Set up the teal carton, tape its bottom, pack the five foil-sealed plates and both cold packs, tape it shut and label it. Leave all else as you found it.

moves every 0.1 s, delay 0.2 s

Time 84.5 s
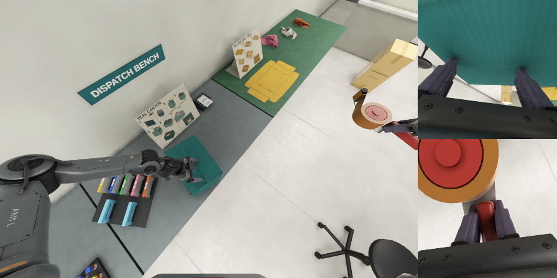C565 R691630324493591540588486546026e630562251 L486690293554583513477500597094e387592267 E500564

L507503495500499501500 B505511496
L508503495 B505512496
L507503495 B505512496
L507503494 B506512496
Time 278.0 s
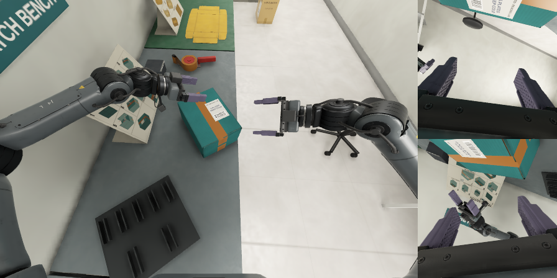C565 R540604320415544529499552415094e636588235 L492604353585543530464507593094e386564271 E500564

hold
hold
hold
hold
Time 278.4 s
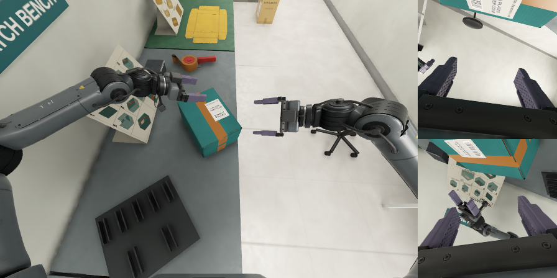C565 R540604320415544529499552415094e636588235 L492604353585543530464507593094e386564271 E500564

hold
hold
hold
hold
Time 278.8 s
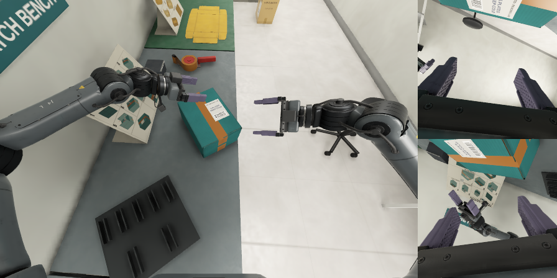C565 R540604320415544529499552415094e636588235 L492604353585543530464507593094e386564271 E500564

done
